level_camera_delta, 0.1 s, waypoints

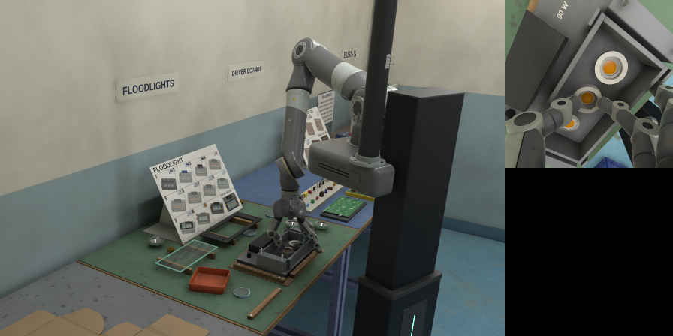R 155 766 1545, 4 100 1, 100 -4 1, 23, tips 0 -23 174, 30 95 176, 0 23 178, -30 100 175. Base. Camera 830, 1 31 95, 100 -4 0

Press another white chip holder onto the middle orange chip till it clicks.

R502500500500500501486t500511497i500500500m500481493r500500500 B499500500
